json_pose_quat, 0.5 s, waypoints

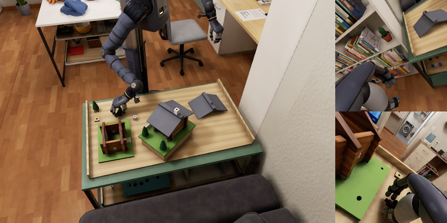R 76 -543 40, -7 -16 -99, -75 -65 16, 21, tips 15 29 124, 24 65 126, 6 66 125, -10 41 62, -21 39 57. L 419 220 217, 0 0 -100, -86 51 0, 24, tips 15 -27 124, 24 -66 125, 6 -66 125, -10 -40 66, -21 -39 60. Base. Camera 761 -1305 1144, -28 61 -74, 91 42 -1
{"right": {"position": [0.076, -0.543, 0.040], "rotation": [0.086, 0.908, -0.411, -0.001], "gripper": 0.021, "thumb": [0.015, 0.029, 0.124], "index": [0.024, 0.065, 0.126], "middle": [0.006, 0.066, 0.125], "ring": [-0.010, 0.041, 0.062], "little": [-0.021, 0.039, 0.057]}, "left": {"position": [0.419, 0.220, 0.217], "rotation": [0.000, -0.495, 0.869, 0.000], "gripper": 0.024, "thumb": [0.015, -0.027, 0.124], "index": [0.024, -0.066, 0.125], "middle": [0.006, -0.066, 0.125], "ring": [-0.010, -0.040, 0.066], "little": [-0.021, -0.039, 0.060]}, "base": [0.000, 0.000, 0.000]}

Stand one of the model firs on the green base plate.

{"right": {"position": [0.077, -0.543, 0.065], "gripper": 0.042, "thumb": [0.015, 0.018, 0.124], "index": [0.024, 0.075, 0.126], "middle": [0.006, 0.076, 0.125], "ring": [-0.010, 0.041, 0.065], "little": [-0.021, 0.039, 0.059]}, "left": {"rotation": [0.001, -0.495, 0.869, 0.000], "little": [-0.021, -0.039, 0.059]}}
